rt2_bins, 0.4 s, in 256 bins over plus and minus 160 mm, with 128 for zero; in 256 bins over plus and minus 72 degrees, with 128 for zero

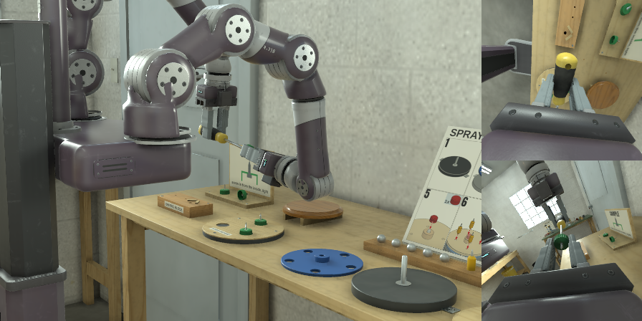R 415 4 201, -1 99 17, 96 5 -28, 29. L 413 160 231, -1 10 -99, 100 0 -1, 32. Base. Camera -526 -1237 447, 58 80 -17, 81 -59 1

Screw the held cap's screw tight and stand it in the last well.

0 128 128 128 138 217 150 202 128 128 128 128 128 128 254 128 128 128
